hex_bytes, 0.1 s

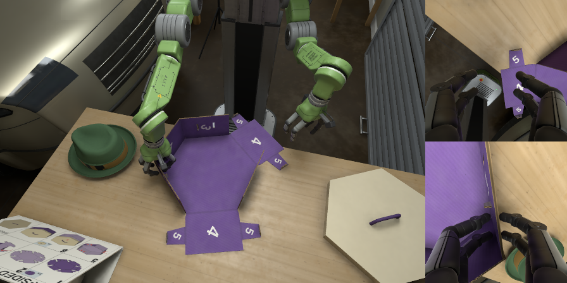R -237 780 414, -14 99 -7, -88 -16 -45, 14, tips 18 -16 143, 18 14 143, -18 16 141, -18 -14 141. L 265 747 525, -13 99 -5, -91 -14 -40, 68, tips 18 42 147, 18 -42 147, -18 -42 147, -18 42 146. Base. Camera 868, -5 83 55, 100 6 0

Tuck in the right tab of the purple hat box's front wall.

800800800800800800BC48007EE8088008148088008008008007EF808800800800800800800756800800800800800800800800800800800800800800800
